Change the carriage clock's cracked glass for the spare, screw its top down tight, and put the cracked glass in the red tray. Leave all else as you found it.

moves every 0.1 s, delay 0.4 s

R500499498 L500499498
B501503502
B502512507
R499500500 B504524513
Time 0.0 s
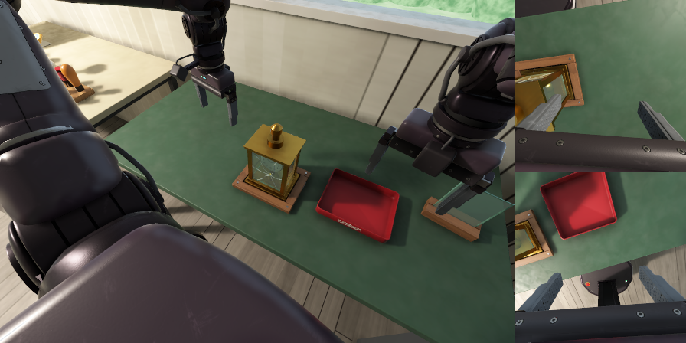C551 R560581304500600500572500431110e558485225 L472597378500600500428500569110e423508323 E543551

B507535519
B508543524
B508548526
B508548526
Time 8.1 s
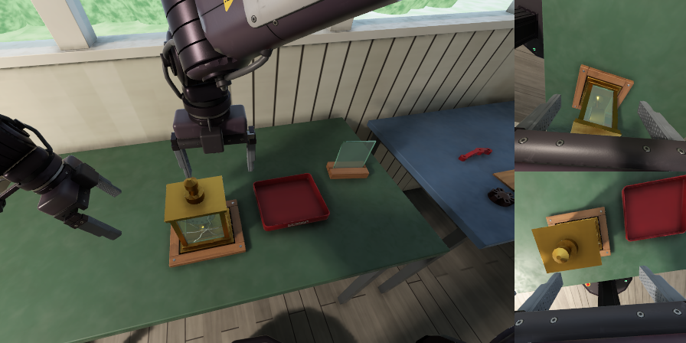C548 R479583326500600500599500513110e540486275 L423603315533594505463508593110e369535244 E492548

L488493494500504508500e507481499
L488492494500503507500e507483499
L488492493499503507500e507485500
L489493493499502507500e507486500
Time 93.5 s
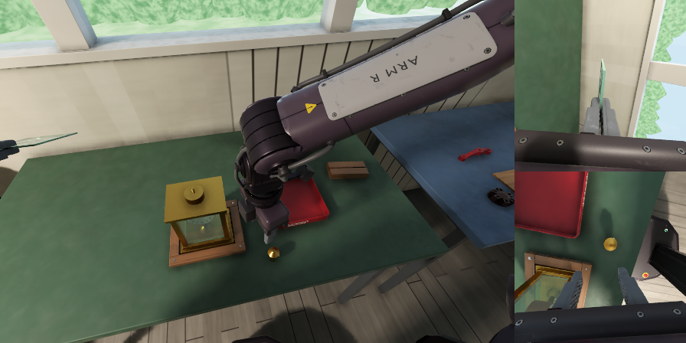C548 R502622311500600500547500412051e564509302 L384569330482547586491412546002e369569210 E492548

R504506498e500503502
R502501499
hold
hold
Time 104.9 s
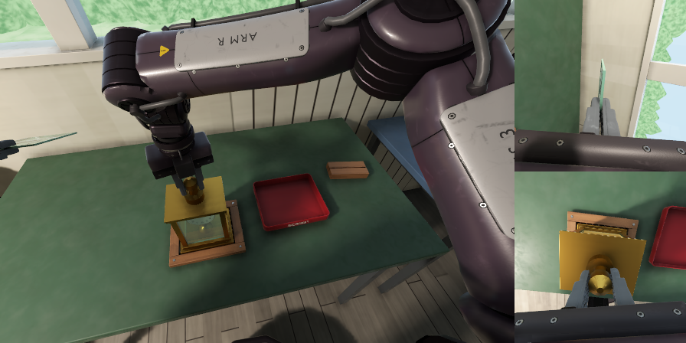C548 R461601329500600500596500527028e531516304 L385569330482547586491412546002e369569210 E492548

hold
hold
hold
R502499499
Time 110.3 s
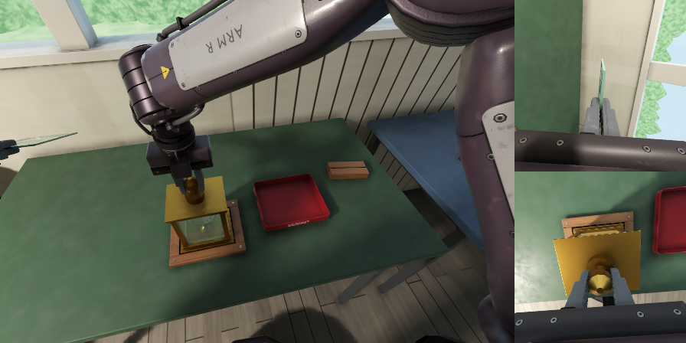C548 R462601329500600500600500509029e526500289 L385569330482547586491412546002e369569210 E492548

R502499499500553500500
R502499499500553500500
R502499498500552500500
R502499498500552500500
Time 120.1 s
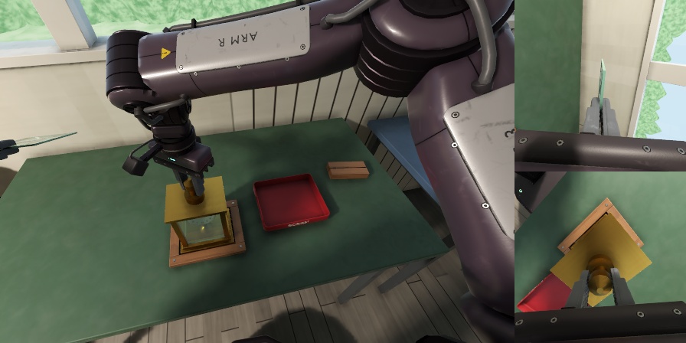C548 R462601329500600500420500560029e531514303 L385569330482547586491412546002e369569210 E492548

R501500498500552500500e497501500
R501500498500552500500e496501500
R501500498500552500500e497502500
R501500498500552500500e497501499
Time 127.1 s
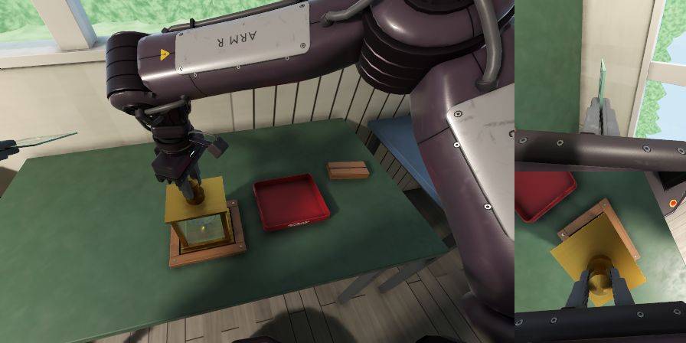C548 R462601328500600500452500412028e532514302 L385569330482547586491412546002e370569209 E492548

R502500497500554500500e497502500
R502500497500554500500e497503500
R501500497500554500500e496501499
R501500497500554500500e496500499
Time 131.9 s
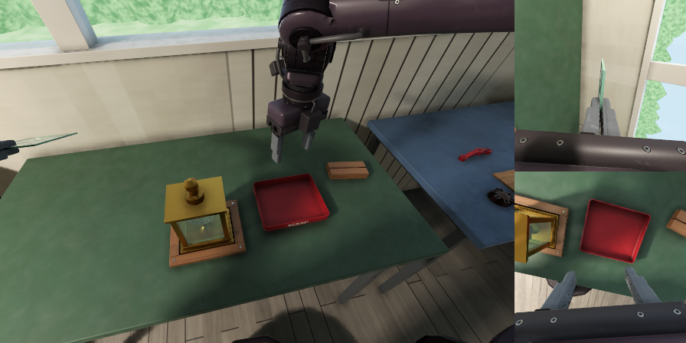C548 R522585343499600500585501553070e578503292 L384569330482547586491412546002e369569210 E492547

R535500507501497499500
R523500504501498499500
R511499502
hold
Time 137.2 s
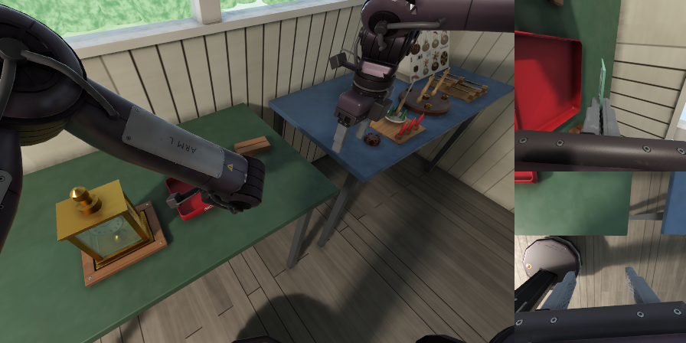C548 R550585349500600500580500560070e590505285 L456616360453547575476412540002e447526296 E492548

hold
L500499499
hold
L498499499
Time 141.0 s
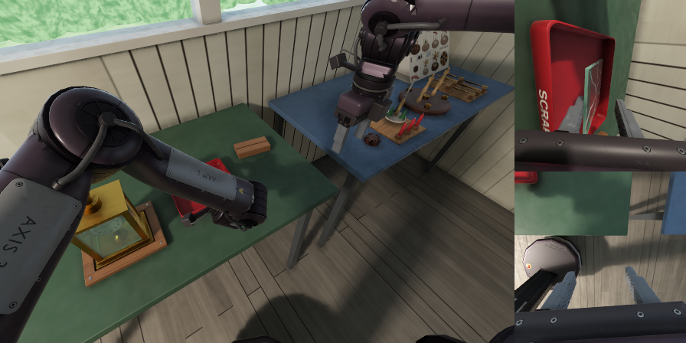C548 R550585349500600500580500560070e590505285 L456635360454548575476412541042e447540300 E492548

L502505496485500490500e472495497
L501502495486500491500e476494496
L502496494488500492500e481494496
L504487492491500494500e487490495
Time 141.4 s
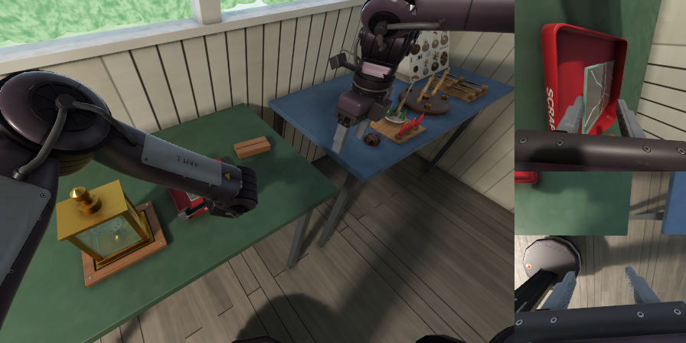C548 R550585349500600500580500560070e590505285 L456638359460566564466424556045e436536300 E492548

L506476489496500497500
L507467487
L508464486
L506468488
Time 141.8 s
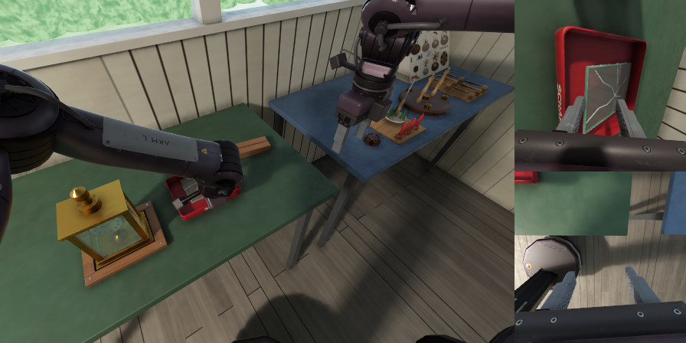C548 R550585349500600500580500560070e590505285 L458637357469581549457442569045e428532298 E492548

L503477491
L502487494e502491497
L500494498
L500498499
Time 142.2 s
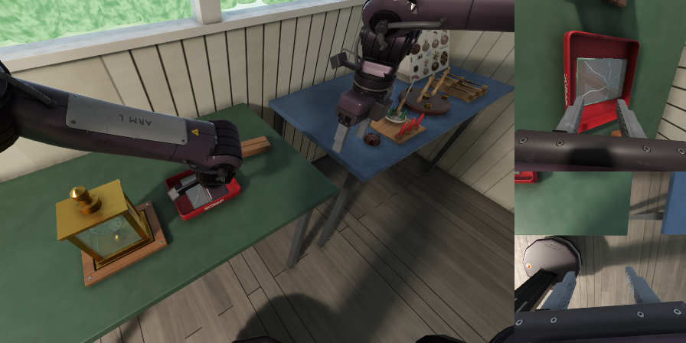C548 R550585349500600500580500560070e590505285 L461623352471583548457444570045e425523294 E492548

hold
hold
hold
hold
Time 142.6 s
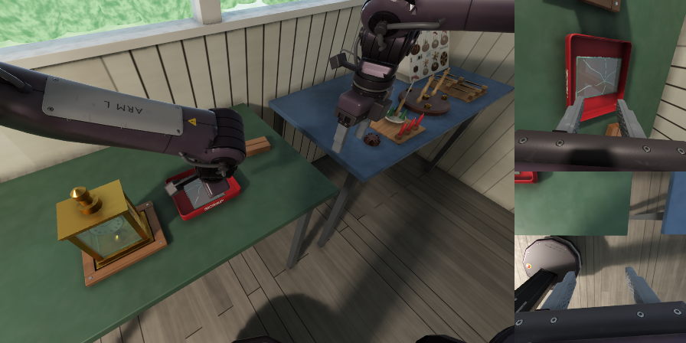C548 R550585349500600500580500560070e590505285 L462618351470583548457444570045e426521293 E492548

hold
hold
hold
hold
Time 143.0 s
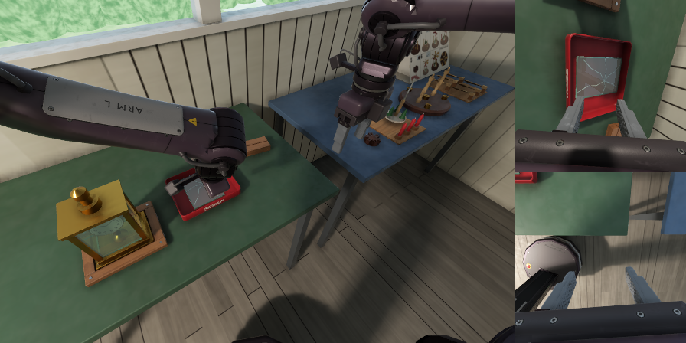C548 R550585349500600500580500560070e590505285 L462618351470583548457444570045e426521293 E492548

hold
hold
hold
hold
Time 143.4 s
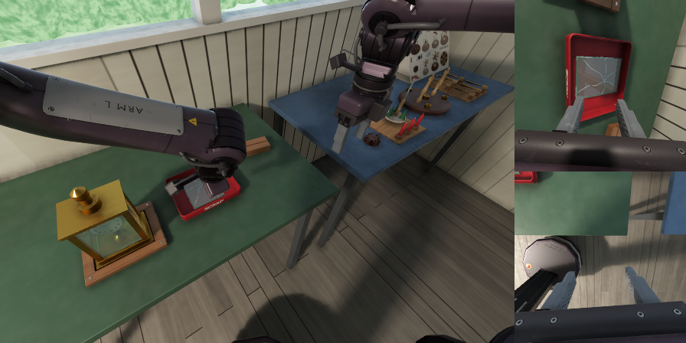C548 R550585349500600500580500560070e590505285 L462618351470583548457444570045e426521293 E492548

done
